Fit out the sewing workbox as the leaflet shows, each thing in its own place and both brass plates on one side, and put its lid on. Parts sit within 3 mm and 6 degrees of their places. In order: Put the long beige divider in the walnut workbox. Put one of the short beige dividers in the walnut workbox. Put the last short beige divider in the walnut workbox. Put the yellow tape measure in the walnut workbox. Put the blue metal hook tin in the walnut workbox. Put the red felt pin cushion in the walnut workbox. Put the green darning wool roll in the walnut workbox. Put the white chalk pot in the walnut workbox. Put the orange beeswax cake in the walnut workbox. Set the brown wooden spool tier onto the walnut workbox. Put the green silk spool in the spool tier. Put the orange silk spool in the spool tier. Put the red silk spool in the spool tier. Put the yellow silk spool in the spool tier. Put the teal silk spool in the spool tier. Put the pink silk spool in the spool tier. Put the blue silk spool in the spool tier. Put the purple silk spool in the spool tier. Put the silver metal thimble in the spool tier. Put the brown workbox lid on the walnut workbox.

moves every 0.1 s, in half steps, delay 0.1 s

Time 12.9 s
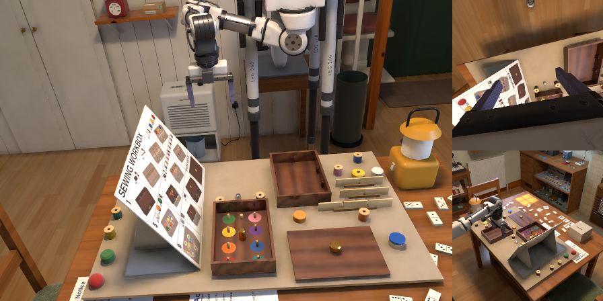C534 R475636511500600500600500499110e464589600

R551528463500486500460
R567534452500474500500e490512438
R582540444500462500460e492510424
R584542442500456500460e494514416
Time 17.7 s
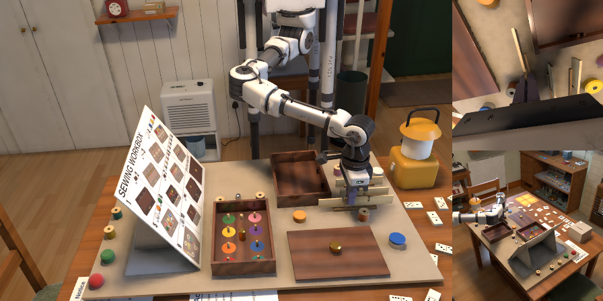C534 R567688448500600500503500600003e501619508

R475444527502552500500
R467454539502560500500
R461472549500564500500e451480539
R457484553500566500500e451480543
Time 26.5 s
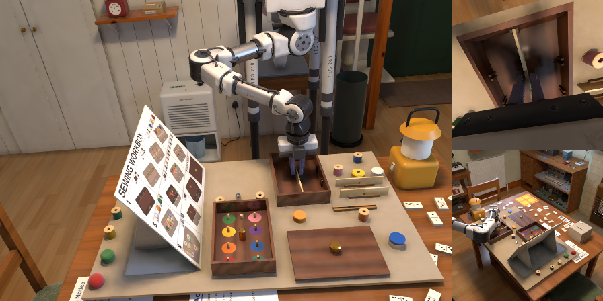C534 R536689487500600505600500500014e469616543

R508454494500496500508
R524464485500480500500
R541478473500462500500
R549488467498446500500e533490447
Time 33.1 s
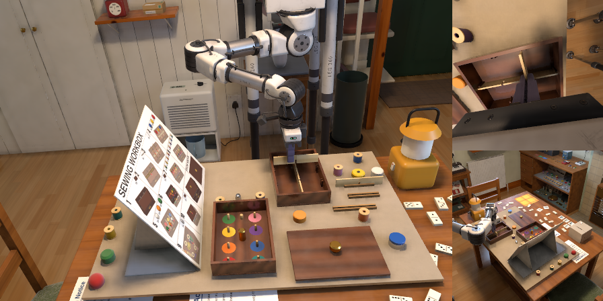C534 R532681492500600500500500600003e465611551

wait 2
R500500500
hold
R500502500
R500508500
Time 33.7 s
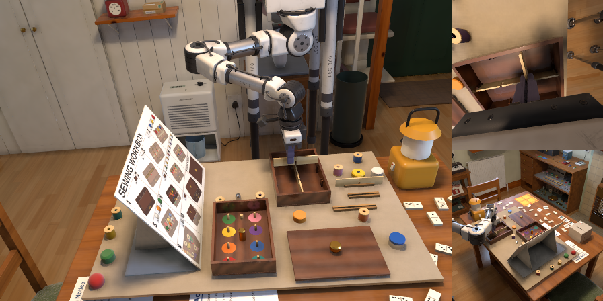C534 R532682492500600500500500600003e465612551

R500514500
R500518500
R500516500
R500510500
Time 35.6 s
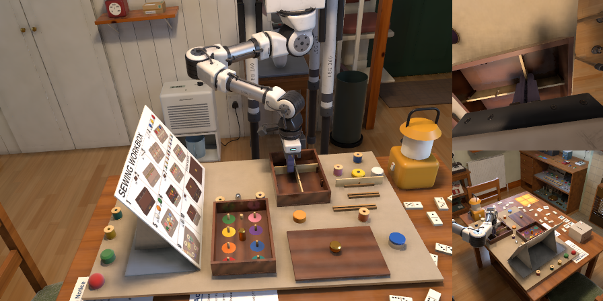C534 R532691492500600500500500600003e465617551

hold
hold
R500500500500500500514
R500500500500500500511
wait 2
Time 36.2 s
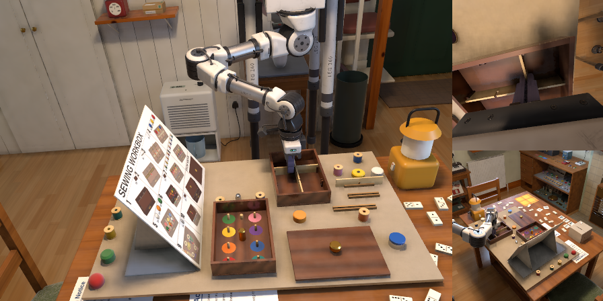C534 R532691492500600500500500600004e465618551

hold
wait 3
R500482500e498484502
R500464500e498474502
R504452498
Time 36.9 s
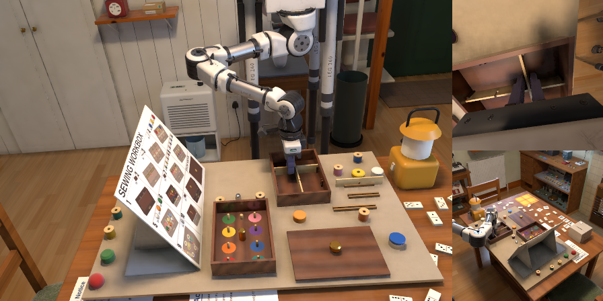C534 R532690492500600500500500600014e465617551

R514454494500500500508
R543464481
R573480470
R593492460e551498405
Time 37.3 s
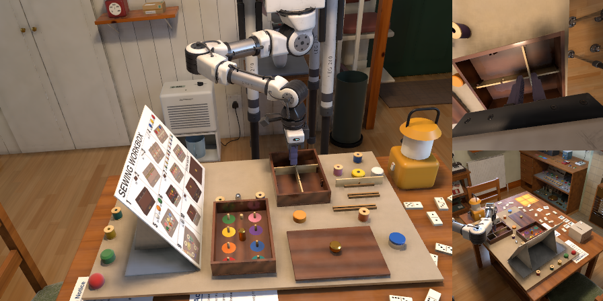C534 R536681490500600500500500600022e467612548

R601498457e559500402
R605500455e569506402
R603502455e572506410
R595510461e572512422
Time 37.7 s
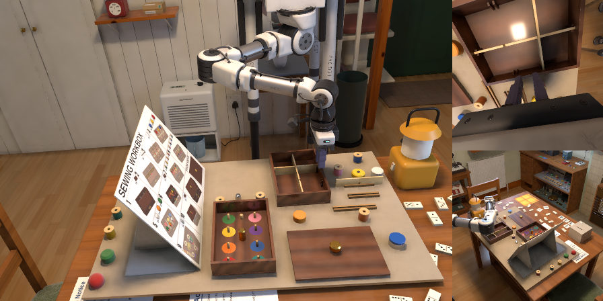C534 R556679481500600500500500600022e479612527

R583512464e566510436
R559516476e549508455
R536518485
R514512492
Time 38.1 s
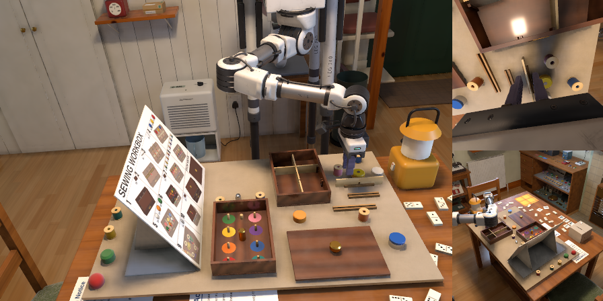C534 R573682474500600500500500600022e493614513

R504504498
hold
hold
R504510500500502500500
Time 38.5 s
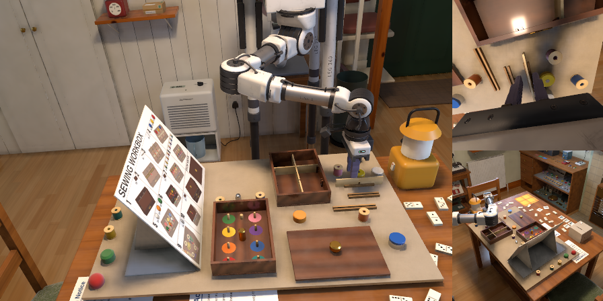C534 R575684473500600500500500600022e494615512

R508522500
R510532500
R508536500
R504532500
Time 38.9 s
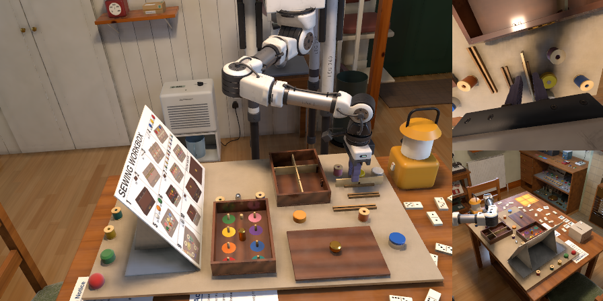C534 R577688473500600500501500600022e496618511

R502524500
hold
R500504500
hold
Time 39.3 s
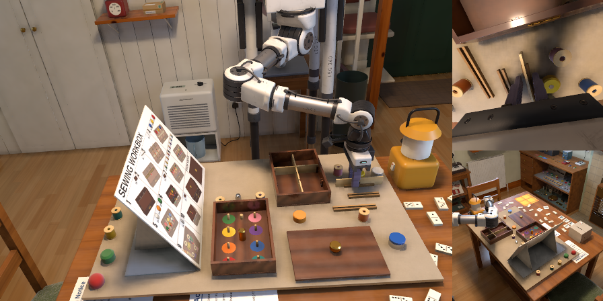C534 R577693473500600500501500600022e496621511

R500500500500502500478
hold
hold
hold
hold
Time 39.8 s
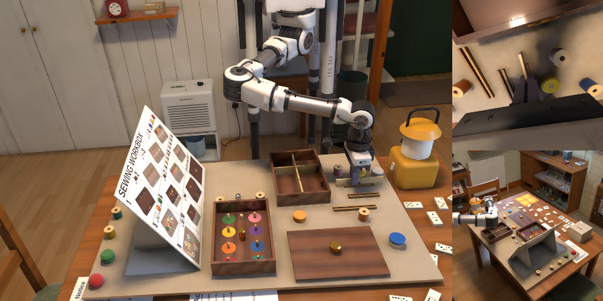C534 R577693473500600500501500600003e496621511

hold
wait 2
R500482500
R498462500
R488444500e490466506
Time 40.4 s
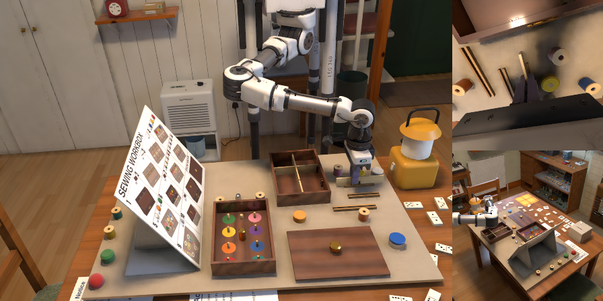C534 R577692473500600500501500600003e496620511

R474436501e478462513
R454442501
R436456502502498500500
R414476502e447484551
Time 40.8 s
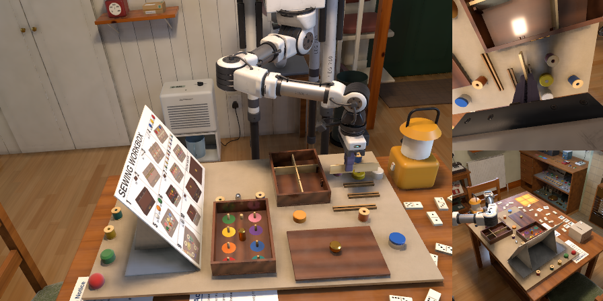C534 R572679473500600500501500600003e492613514

R398488501500498500500e440486562
R392496503e438494570
R390500503e444500571
R398508501e452502567
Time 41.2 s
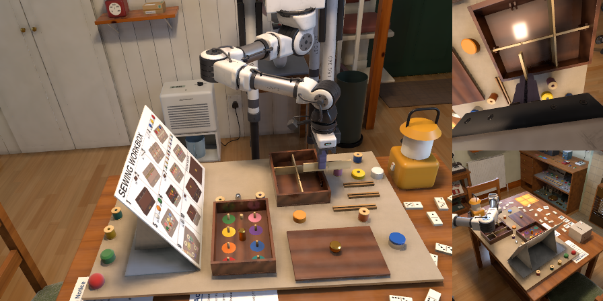C534 R549676474500600500500500600003e479611527

R412514502e462502557
R438516500
R462514499
R484512502
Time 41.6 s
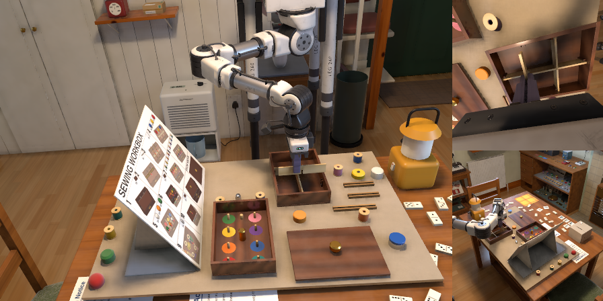C534 R534678474500600500500500600003e471612539

R496504500
hold
hold
hold
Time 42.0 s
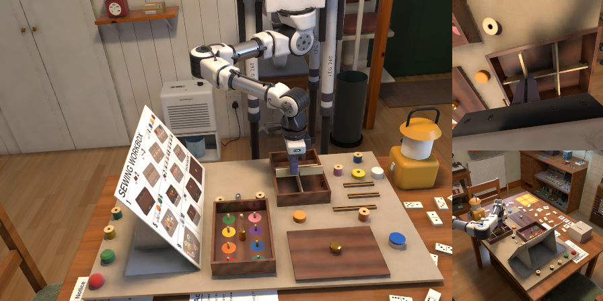C534 R532679474500600500500500600003e471613540

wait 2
R500506500
R500510500
R500514500
R500512500
R500508500
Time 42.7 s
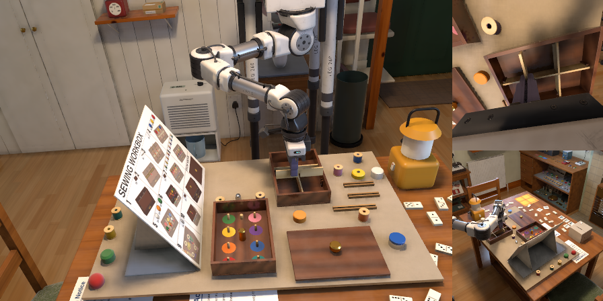C534 R532681474500600500500500600003e471614540

hold
hold
hold
R500506500
R500514500
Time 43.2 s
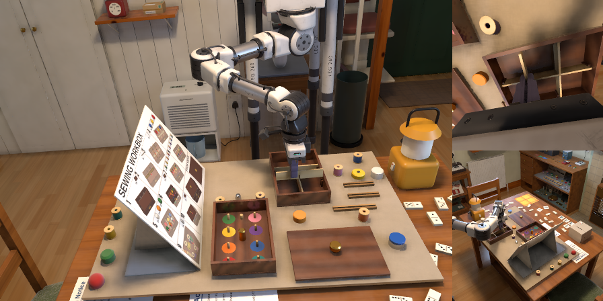C534 R532682474500600500500500600003e471614540

R500518500
R500516500
R500510500
hold
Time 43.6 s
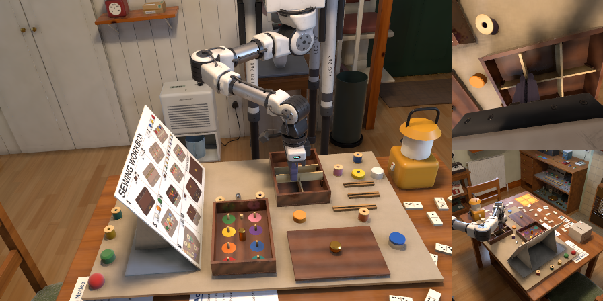C534 R532685474500600500500500600003e471616540

hold
hold
R500510500
R500516500
R502514500
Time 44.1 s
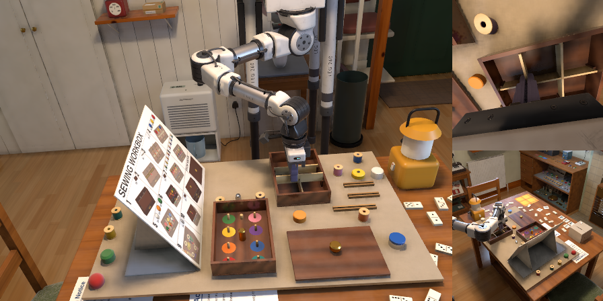C534 R532686474500600500500500600003e471617540

R500504500
hold
hold
R500506500
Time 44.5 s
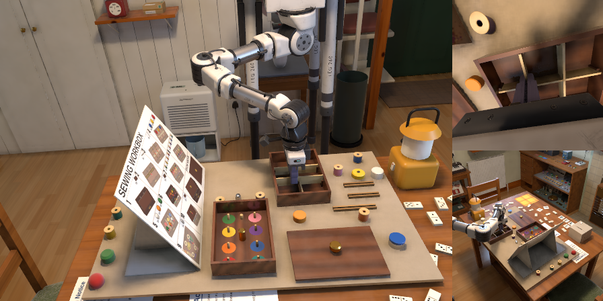C534 R532688474500600500500500600003e471618540

R500512500
R500516500
R500514500
hold
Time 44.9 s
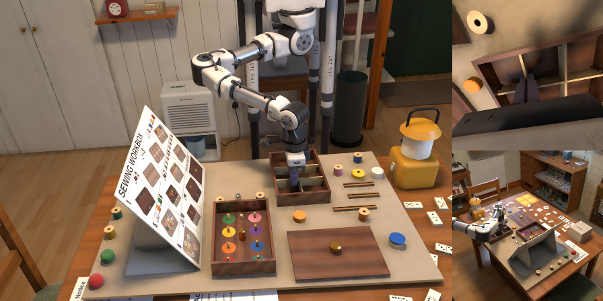C534 R532690474500600500500500600003e471619540

R500504500
hold
R500500500
R500500500500500500514
R500500500500500500511
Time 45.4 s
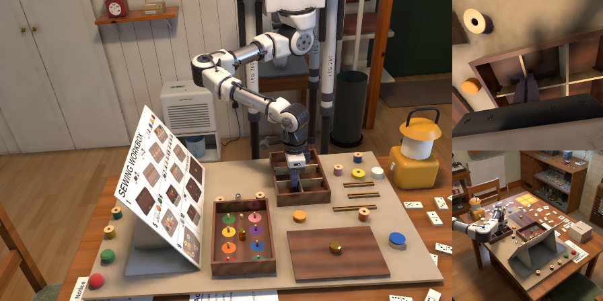C534 R532691474500600500500500600003e471619539

hold
hold
hold
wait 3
R500484500e502484496
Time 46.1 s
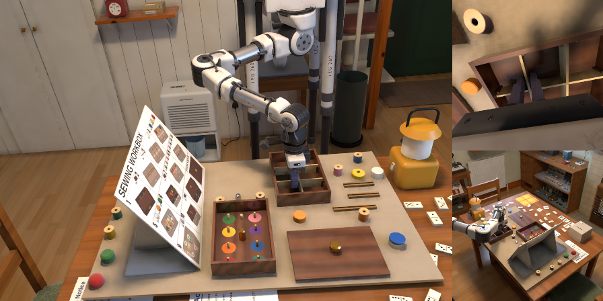C534 R532691474500600500500500600014e471619539

R500466500
R504454502
R510454502500502500535
R536464507500512500500
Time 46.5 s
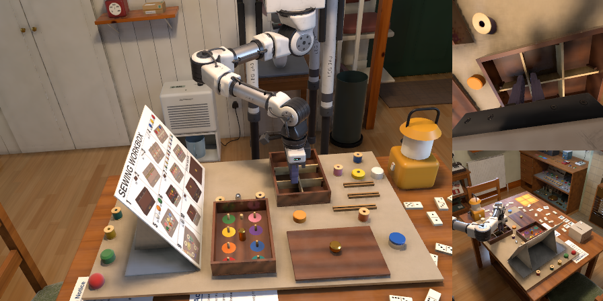C534 R532685474500600500500500600014e471616540

R566476512500526500500e519488466
R590488516502544500500e531494449
R602496519500554500500e540500441
R605502521500560500500e546506437
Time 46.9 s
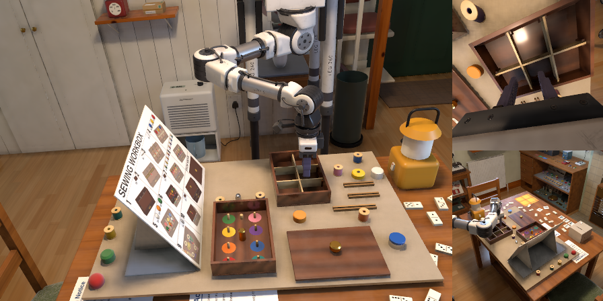C534 R544680476500600500518500598049e475613533

R605500521500560498500e552506437
R605502521500560498500e558504438
R604506519500560500500e564506436
R592514516500552500500
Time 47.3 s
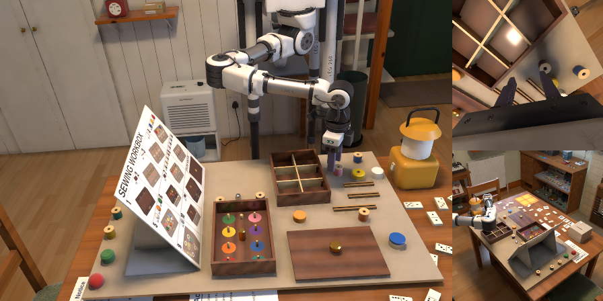C534 R566680481500600500557500582049e485614520

R576520514500540498500
R552524511500524498500
R532522507
R514514502
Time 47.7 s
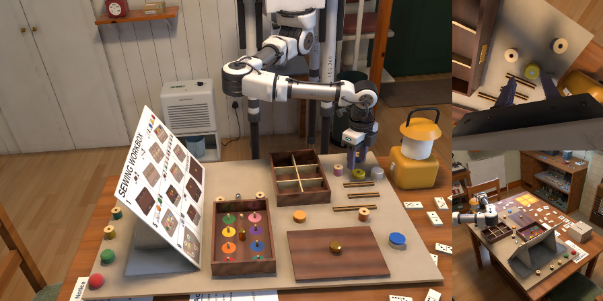C534 R582684484500600500579500562049e496617511

hold
hold
hold
R500518500
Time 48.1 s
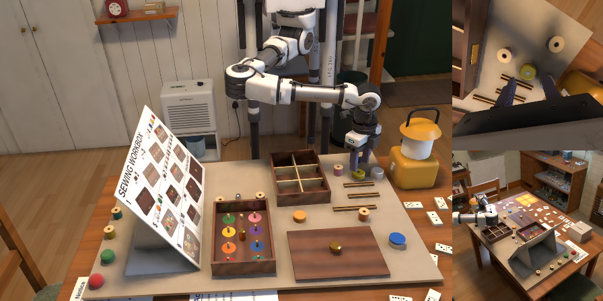C534 R584685484500600500579500561049e498619510

R500534500e502514500
R500540500e506514498
R500532500
R500520502
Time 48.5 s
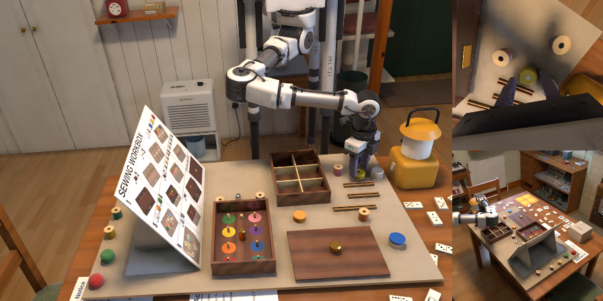C534 R584692484500600500579500561049e498621510

hold
R500500500
R500500500500500500495
hold
hold
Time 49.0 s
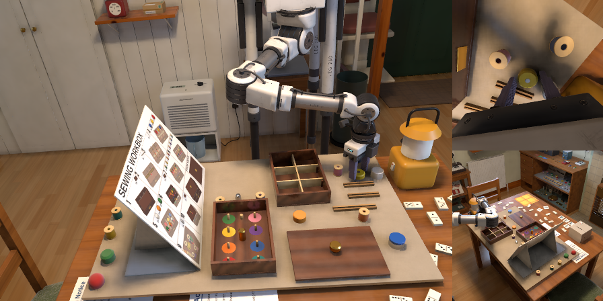C534 R584693484500600500579500561048e498622510

R500500500500500500495
hold
R500500500500500500495
hold
R500500500500500500495
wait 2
R500482500
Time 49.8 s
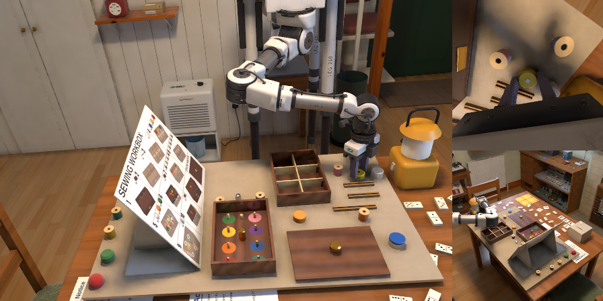C534 R584693484500600500579500561039e498622510

R496462500
R486444500500498500500
R472438499500494500500
R452444499500490500500e461462527
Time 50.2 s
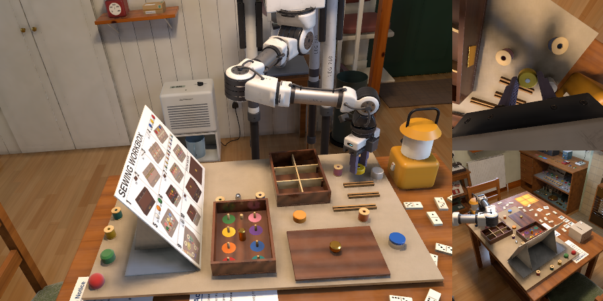C534 R583687484500600500579500562039e497619511

R434458498502490500500
R414476498502488500500
R400490497500486500500
R392496497500486502500e436492572
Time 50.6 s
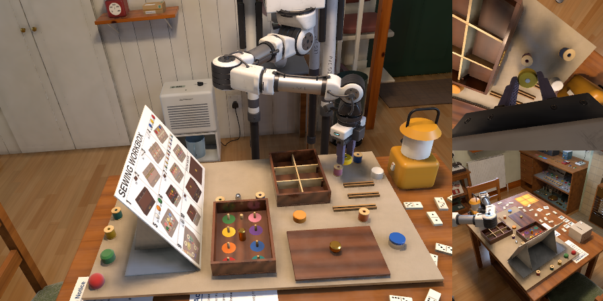C534 R570678484500600500574499567039e487614519

R390498497500486502500e442488574
R390500497500486500500e444490581
R392504497500486500500
R400508499500488502500
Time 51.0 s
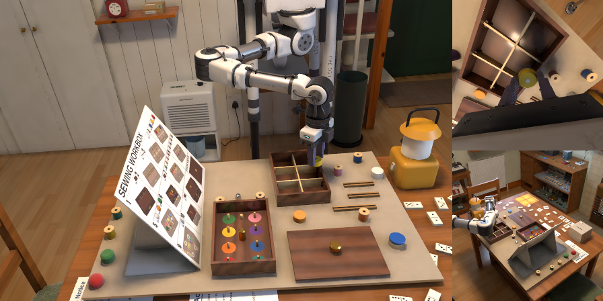C534 R547677483500600500566500575039e473612535

R414512500500490502500
R438516498
R462516499500498500500
R484510500
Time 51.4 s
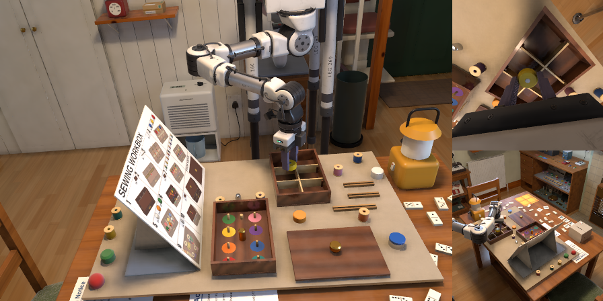C534 R530679483500600500561500579039e467614548

hold
hold
R500514500e500498498
R500530500
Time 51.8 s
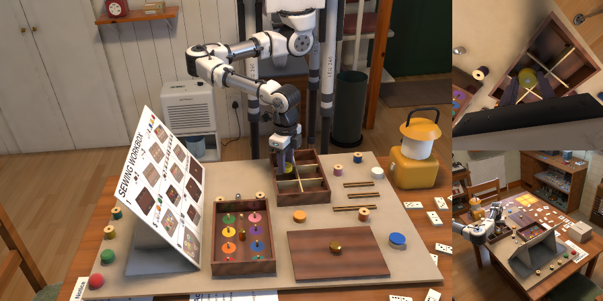C534 R527681483500600500561500580039e466615549

R500544500
R500548500
R500540500
R502524500
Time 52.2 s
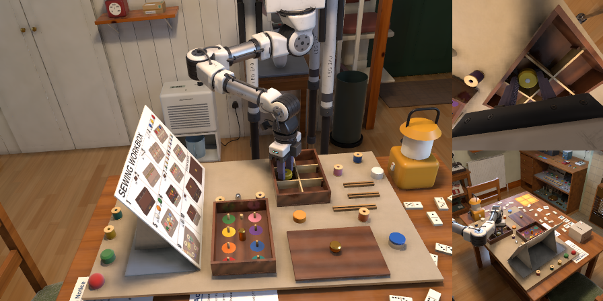C534 R527689483500600500561500579039e466618549

R500512500
hold
hold
R500500500500500500514
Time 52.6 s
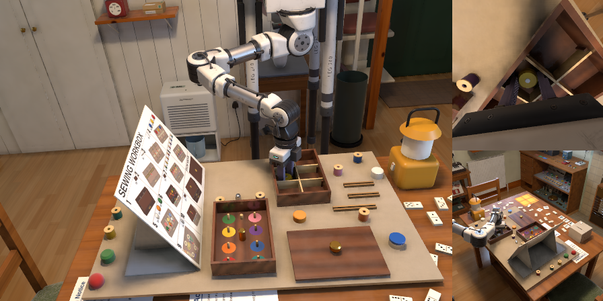C534 R527692483500600500561500580039e467620549

R500500500500500500505
hold
hold
R500500500500500500495
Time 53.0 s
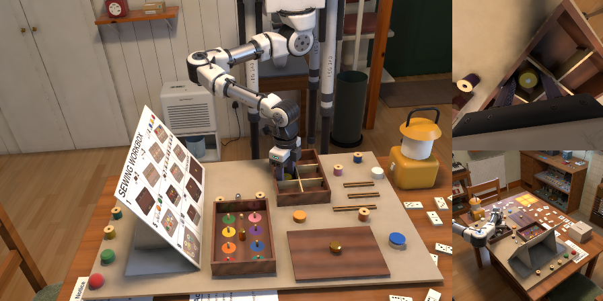C534 R527692483500600500561500580047e466620549

hold
hold
hold
hold
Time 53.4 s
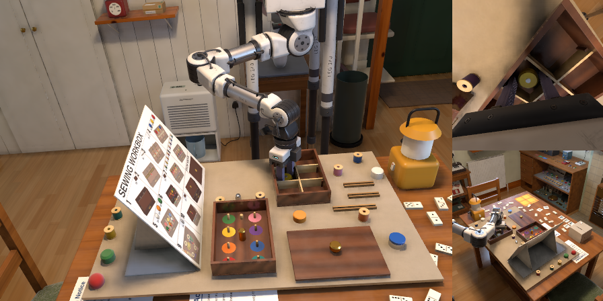C534 R527692483500600500561500580047e466620549

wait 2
R500484500
R500464498500500500508
R504448496e500468496
R510446490
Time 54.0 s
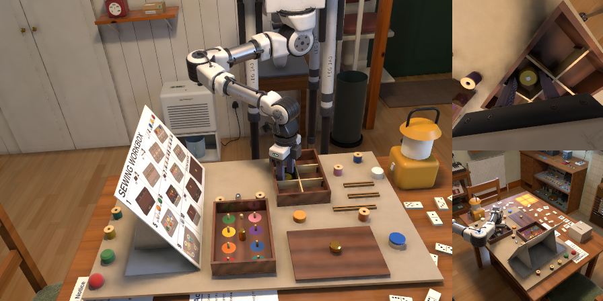C534 R527690483500600500561500579047e466618549

R529456469
R547470445500502500500
R564484428500504500500
R570492420500506500500e561496406
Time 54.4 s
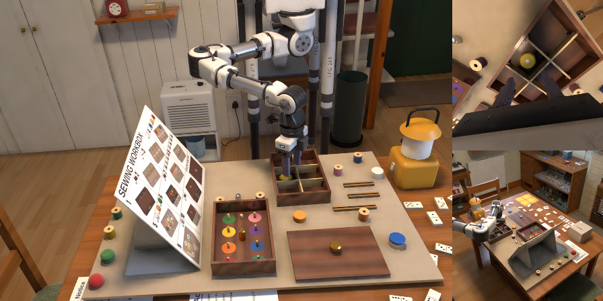C534 R533679477500600500561500579055e470614541

R574498416500506500500e566500408
R574500416498506500500e570504414
R574502418498504500500e576506420
R574502416498504500500e580502426
